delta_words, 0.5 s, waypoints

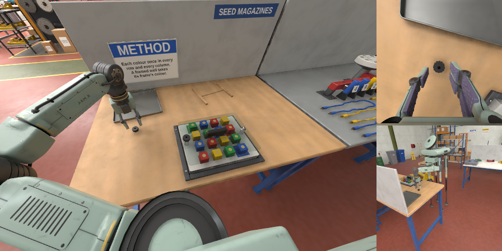R -270 441 421, 0 100 0, 83 0 55, 48. Base. Camera 498, 0 74 68, 100 0 0

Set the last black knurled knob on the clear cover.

R right 1 down 36 tipaway 0 B500500500
